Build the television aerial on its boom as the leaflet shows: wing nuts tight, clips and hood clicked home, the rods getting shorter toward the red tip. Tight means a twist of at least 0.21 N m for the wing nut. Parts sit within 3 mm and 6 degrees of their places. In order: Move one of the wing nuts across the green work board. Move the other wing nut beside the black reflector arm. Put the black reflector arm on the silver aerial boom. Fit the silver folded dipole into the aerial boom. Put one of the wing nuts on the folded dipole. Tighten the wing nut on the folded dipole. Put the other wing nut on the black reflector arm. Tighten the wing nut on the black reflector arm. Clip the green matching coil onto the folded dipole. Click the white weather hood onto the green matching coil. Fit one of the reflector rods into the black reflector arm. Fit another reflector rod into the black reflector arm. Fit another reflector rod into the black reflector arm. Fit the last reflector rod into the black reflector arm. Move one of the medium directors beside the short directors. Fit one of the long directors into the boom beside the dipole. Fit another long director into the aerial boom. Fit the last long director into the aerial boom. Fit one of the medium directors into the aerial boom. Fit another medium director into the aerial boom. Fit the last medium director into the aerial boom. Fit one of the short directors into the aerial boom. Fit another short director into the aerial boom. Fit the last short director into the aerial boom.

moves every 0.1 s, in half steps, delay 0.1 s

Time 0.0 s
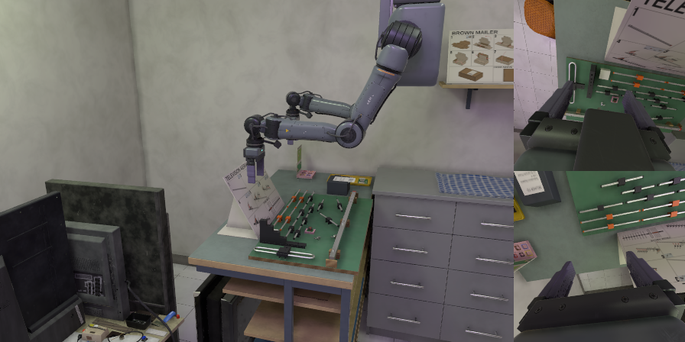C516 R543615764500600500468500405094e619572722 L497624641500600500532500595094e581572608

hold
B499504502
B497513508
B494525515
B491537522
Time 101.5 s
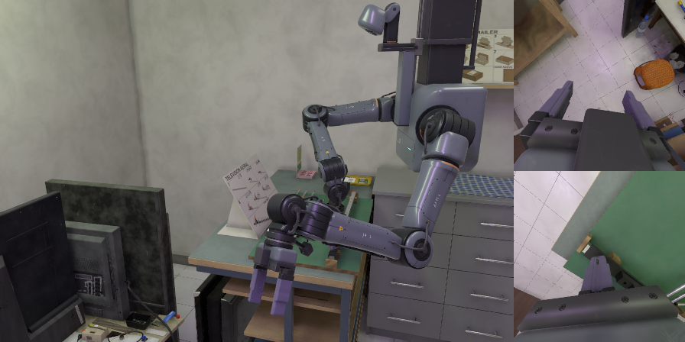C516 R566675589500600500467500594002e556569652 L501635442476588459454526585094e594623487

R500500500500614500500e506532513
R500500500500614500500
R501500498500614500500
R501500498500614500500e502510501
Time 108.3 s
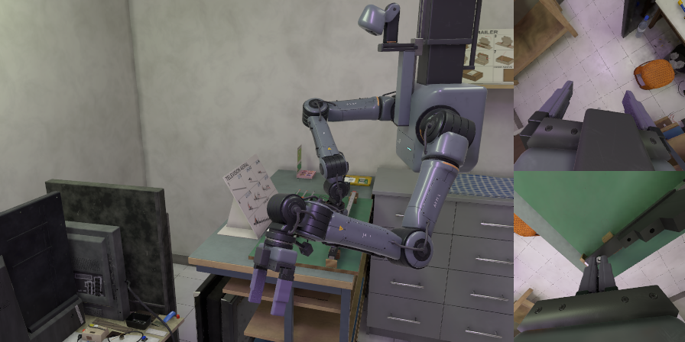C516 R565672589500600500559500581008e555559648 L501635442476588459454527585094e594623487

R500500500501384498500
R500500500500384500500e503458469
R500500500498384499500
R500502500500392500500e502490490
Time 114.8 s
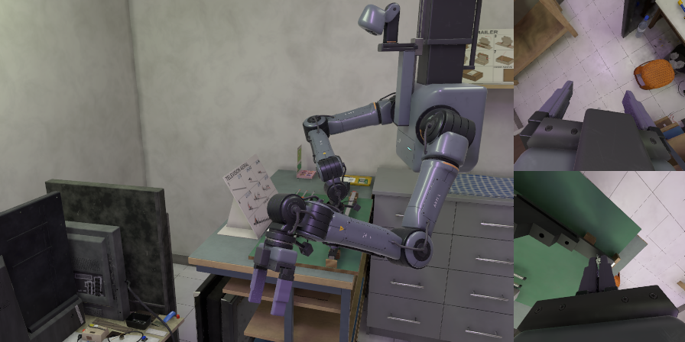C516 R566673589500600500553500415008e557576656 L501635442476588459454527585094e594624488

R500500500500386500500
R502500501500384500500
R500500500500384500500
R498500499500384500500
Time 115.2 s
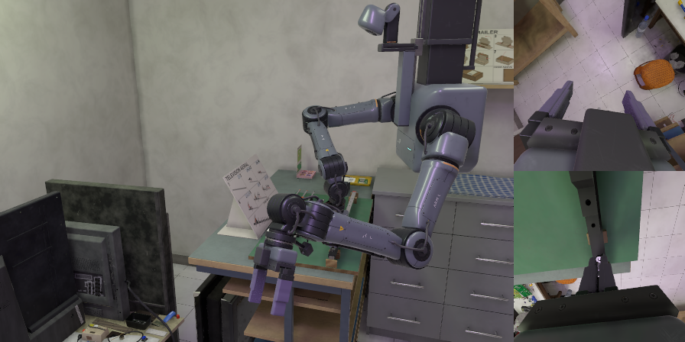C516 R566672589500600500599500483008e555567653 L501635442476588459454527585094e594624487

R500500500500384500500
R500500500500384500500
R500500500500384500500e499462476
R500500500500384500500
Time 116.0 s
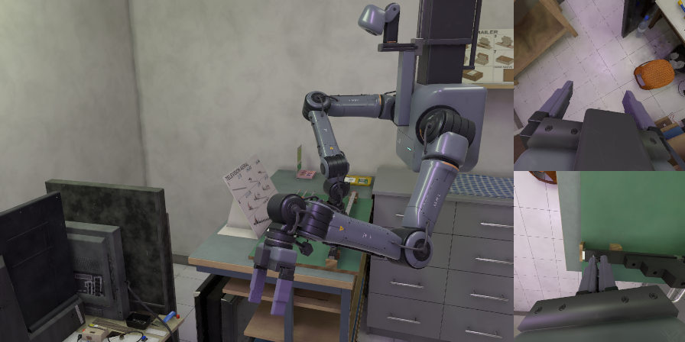C516 R566673589500600500495500600008e555552643 L501634442476588459454527585094e594623488

R501512503500434500500e499512502
R499516502500486500500e497528512
R500512500500542500500e497538518
R500504500500586500500e497534525
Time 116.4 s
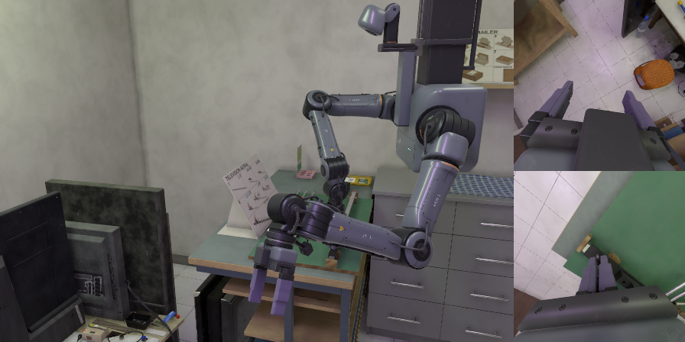C516 R566675589500600500448500586008e555554642 L501635442476588459454526585094e593624487

R498500499500606500500
R500502500500610500500
R500500500500608500500e501536524
R500500500500608500500
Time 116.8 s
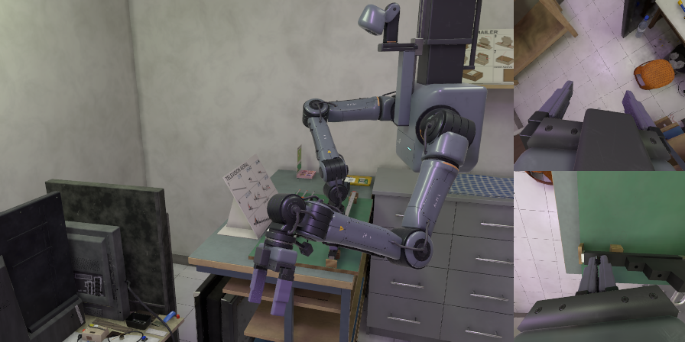C516 R566675589500600500520500598008e555562648 L501635442476588459454526585094e594624487

R500502500500608500500e503532520
R500502500500608500500
R500500500500610500500e505530515
R501500498500608500500e503518508
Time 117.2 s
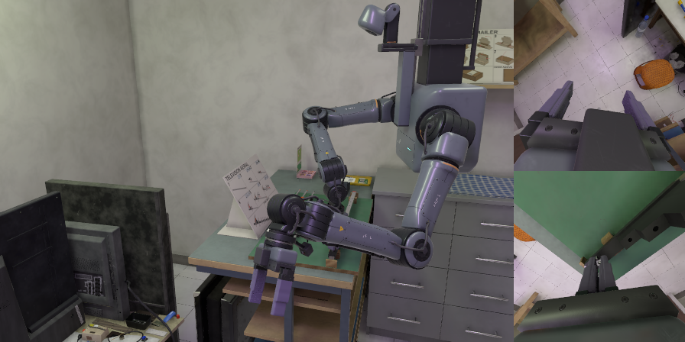C516 R566675590500600500586500552008e556570653 L501635442476588459454526585094e594624487

R501500498500608500500
R500500500500608500500e505526509
R500500500500608500500
R500500500500608500500
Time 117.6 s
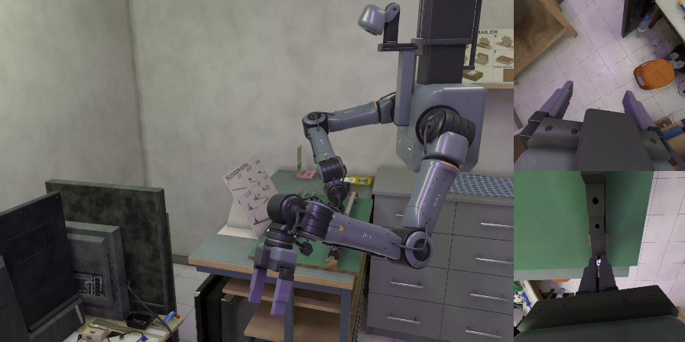C516 R566675589500600500596500472008e557575655 L501635442476588459454526585094e594624488

R500502500500610500500
R500500500500598500500
R500490500500540500500
R498482499500474500500
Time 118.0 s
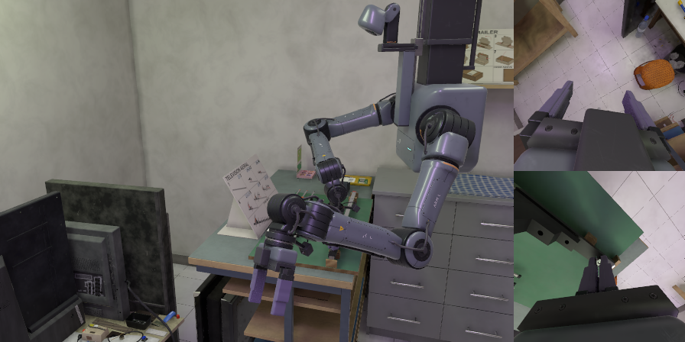C516 R566675589500600500546500411008e559582657 L501635442476588459454527585094e594624487

R498486499500424500500
R500496500500396500500
R500498500500386500500
R502500501500384500500e493470491
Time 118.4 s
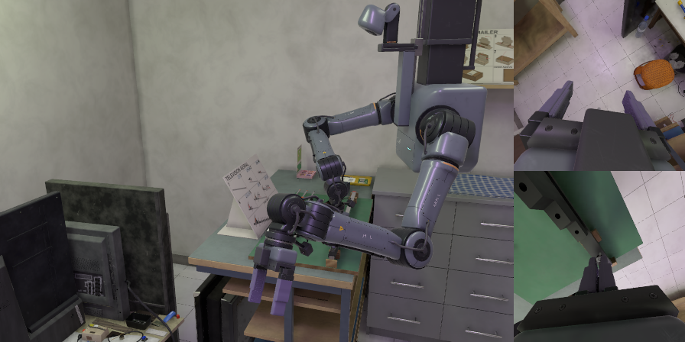C516 R565673589500600500581500442008e558578657 L501635442476588459454527585094e594624487

R500500500500384500500
R500500500501384498500
R501500498501384498500e493464484
R500498500500384500500
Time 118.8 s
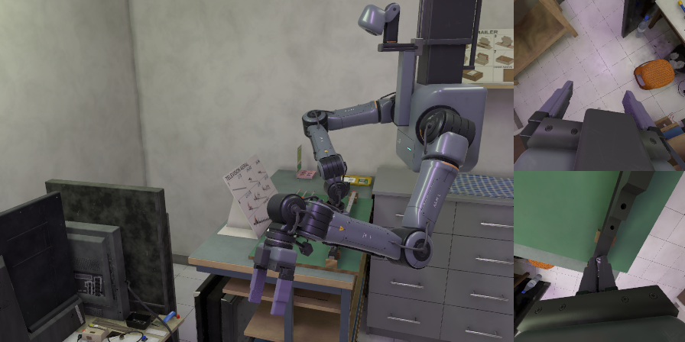C516 R566673589500600500593500537008e556569653 L501635442476588459454527585094e594624487

R500498500500384500500
R500500500500384500500e497464481
R500500500498382499500
R500500500500382500500e500460478 Le502500501
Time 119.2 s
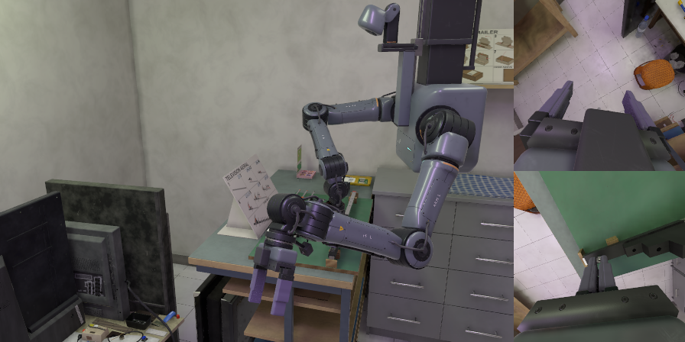C516 R566673589500600500539500592008e555564650 L501635442476588459454527585094e594624487

R500502500500384500500
R500504500500394500500
R499510502500434500500
R500516500500484500500
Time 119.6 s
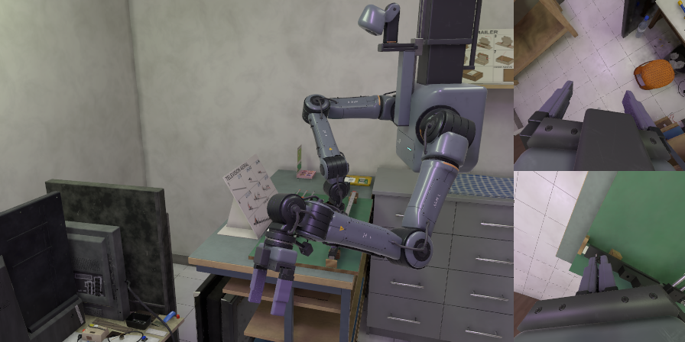C516 R566673589500600500450500587008e555556645 L501635442476588459454527585094e594624487

R500512500500542500500e499518508
R500504500500588500500e499528519
R500500500500606500500
R500500500500608500500
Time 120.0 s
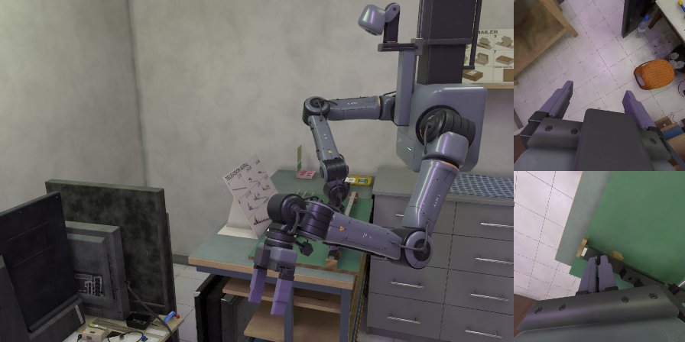C516 R566675589500600500488500599008e555562648 L501635442476588459454526585094e593624488

R500500500500608500500e502532522
R500502500500610500500
R500502500500608500500
R500500500500608500500e505530515
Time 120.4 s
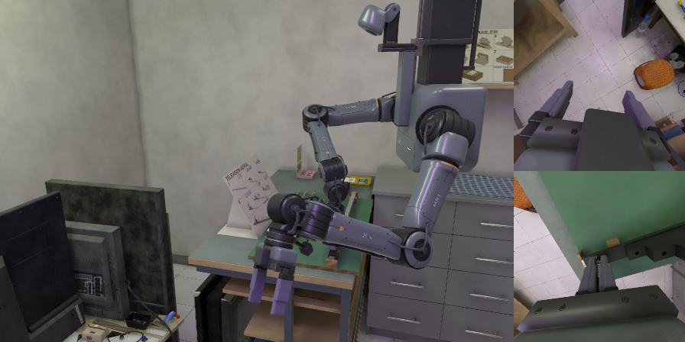C516 R566675589500600500558500582008e556568652 L501634442476588459454526585094e594624488

R500500500500608500500e503516503
R500500500500608500500
R500500500500608500500
R500500500500608500500e507528509
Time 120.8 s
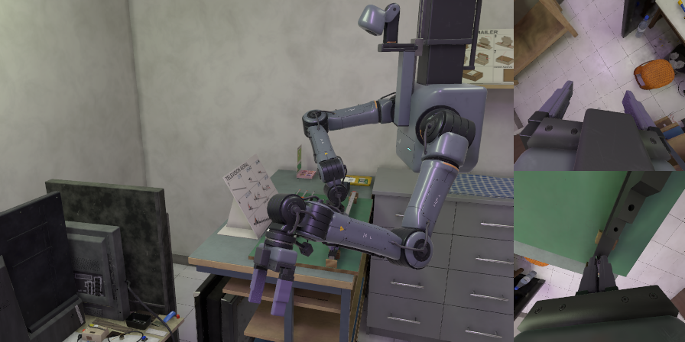C516 R566675589500600500599500513008e556573654 L501635442476588459454526585094e594624488

R500502500500608500500e504514501
R498502499500608500500e500500500
R500500500500610500500e499498502
R500500500500602500500
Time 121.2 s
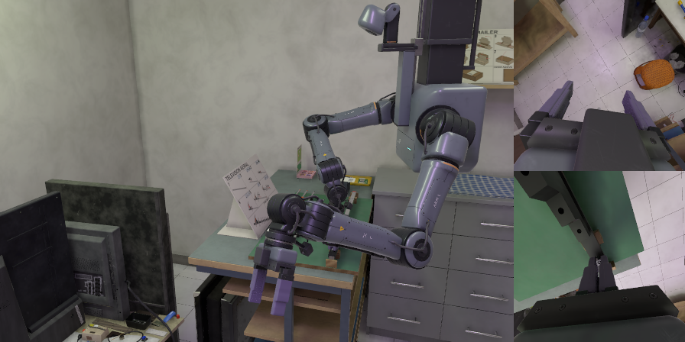C516 R566675589500600500576500435008e557577656 L501635442476588459454527585094e594624488

R500500500500562500500
R500500500500520500500
hold
hold
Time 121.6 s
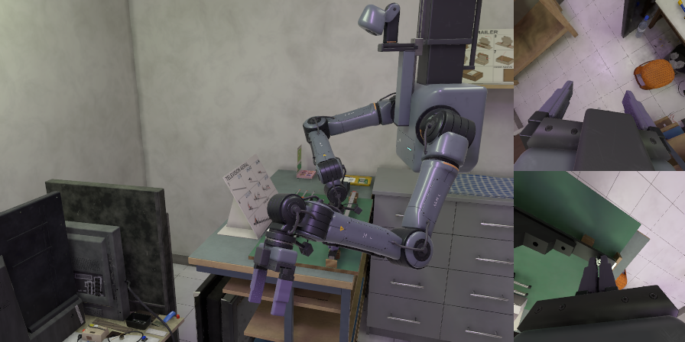C516 R566675589500600500537500407008e558579656 L501635442476588459454527585094e594624488

R500490500500478500500
R500480500500452500500e493470497
R500484500500420500500e491464494
R498496499500396500500e493468491
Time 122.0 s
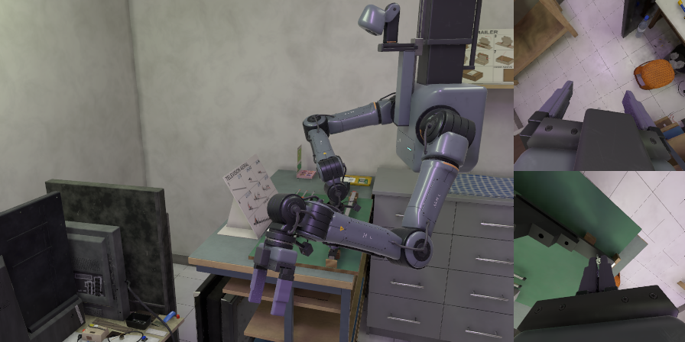C516 R566673589500600500559500420008e557574656 L501635442476588459454526585094e594624488

R500500500500386500500
R500500500500384500500e494464483
R500500500500384500500
R498498499500384500500
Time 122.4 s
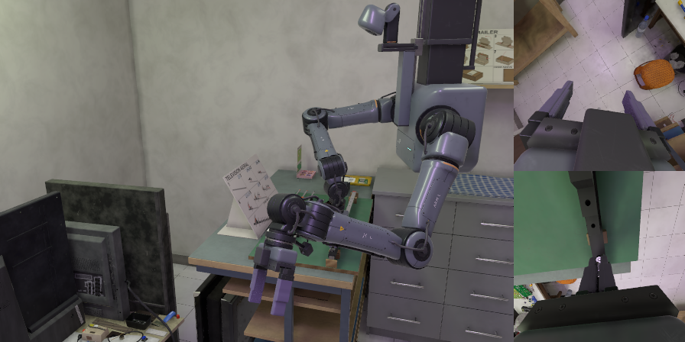C516 R566673589500600500600500494008e555567652 L501635442476588459454527585094e594624487

R500500500500384500500e497466480
R500500500500384500500
R500500500500384500500e499462476
R501500498500384500500
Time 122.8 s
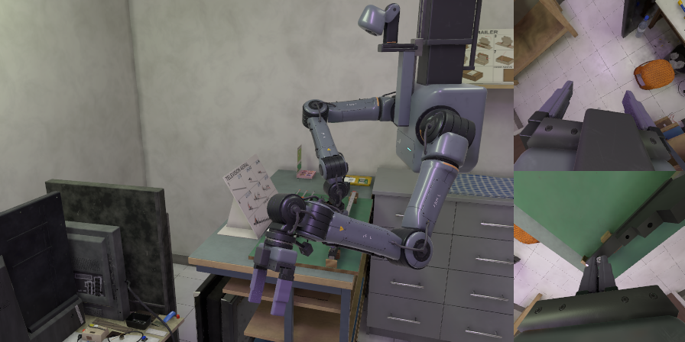C516 R565673589500600500575500566008e555561649 L501635442476588459454527585094e594624487

R500498500500384500500
R500498500500384500500e504464474
R500500500500384500500
R500504500500392500500e501492492
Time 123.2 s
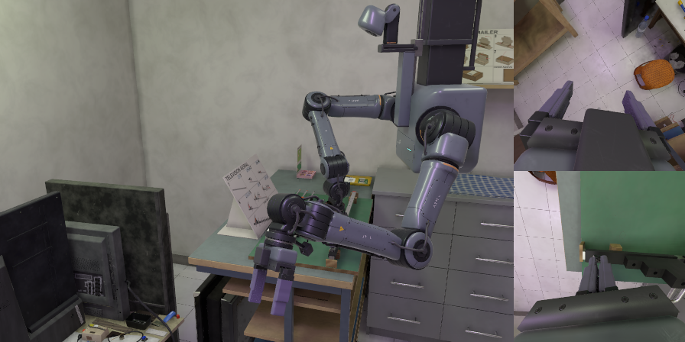C516 R565673589500600500484500599008e556551641 L501635442476588459454526585094e593625487

R500510500500434500500
R499518502500484500500e497532514
R500514500500542500500e495546528 Le503496499
R502504501500588500500
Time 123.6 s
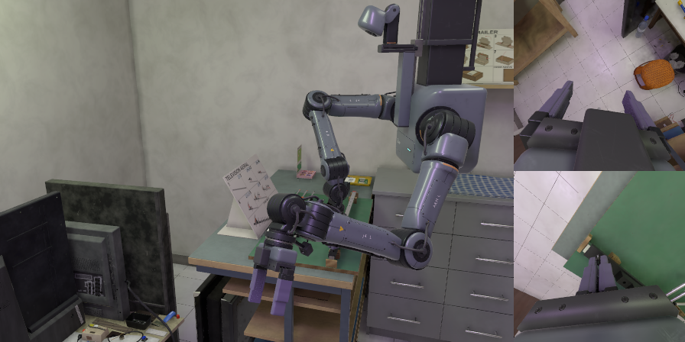C516 R565675589500600500448500585008e555554643 L501635442476588459454526585094e593624487

R500500500500606500500
R500502500500608500500
R500500500500608500500e502534522
R500500500500608500500
